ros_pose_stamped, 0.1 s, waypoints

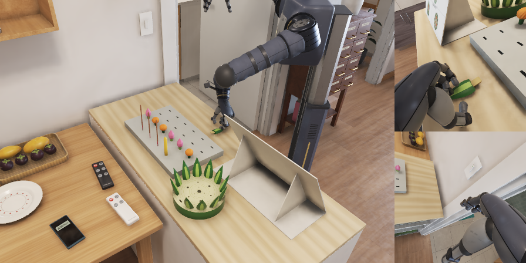R 402 -181 455, 0 0 -100, 100 0 0, 96, tips 15 -12 123, 21 106 124, 4 106 125, -13 107 122, -28 104 102. L 379 189 16, 33 23 -91, 58 -82 0, 20, tips 17 -22 107, 17 -71 107, 6 -44 74, -10 -40 66, -22 -40 58. Base. Camera 411 1485 959, 4 -80 -60, -100 -6 2
right_pose: {position: {x: 0.4021, y: -0.1810, z: 0.4552}, orientation: {x: -0.707, y: -0.707, z: 0.000, w: 0.000}}
right_gripper: {position: 0.0960}
right_thumb: {thumb_x: 0.0149, thumb_y: -0.0120, thumb_z: 0.1231}
right_index: {index_x: 0.0211, index_y: 0.1057, index_z: 0.1242}
right_middle: {middle_x: 0.0040, middle_y: 0.1062, middle_z: 0.1253}
right_ring: {ring_x: -0.0125, ring_y: 0.1067, ring_z: 0.1216}
right_little: {little_x: -0.0282, little_y: 0.1044, little_z: 0.1022}
left_pose: {position: {x: 0.3791, y: 0.1895, z: 0.0161}, orientation: {x: -0.932, y: -0.297, z: -0.198, w: 0.063}}
left_gripper: {position: 0.0205}
left_thumb: {thumb_x: 0.0173, thumb_y: -0.0219, thumb_z: 0.1069}
left_index: {index_x: 0.0168, index_y: -0.0710, index_z: 0.1074}
left_middle: {middle_x: 0.0062, middle_y: -0.0438, middle_z: 0.0740}
left_ring: {ring_x: -0.0103, ring_y: -0.0404, ring_z: 0.0656}
left_little: {little_x: -0.0219, little_y: -0.0401, little_z: 0.0579}
base: {forward: 0.0000, left: 0.0000, turn_left: 0.000}

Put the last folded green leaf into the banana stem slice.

right_pose: {position: {x: 0.4018, y: -0.1805, z: 0.4555}, orientation: {x: -0.707, y: -0.707, z: 0.000, w: 0.000}}
left_pose: {position: {x: 0.3781, y: 0.1905, z: 0.0151}, orientation: {x: -0.935, y: -0.300, z: -0.183, w: 0.056}}
left_gripper: {position: 0.0202}
left_thumb: {thumb_x: 0.0173, thumb_y: -0.0224, thumb_z: 0.1067}
left_index: {index_x: 0.0176, index_y: -0.0701, index_z: 0.1073}
left_middle: {middle_x: 0.0062, middle_y: -0.0438, middle_z: 0.0738}
left_ring: {ring_x: -0.0103, ring_y: -0.0405, ring_z: 0.0658}
left_little: {little_x: -0.0214, little_y: -0.0396, little_z: 0.0589}
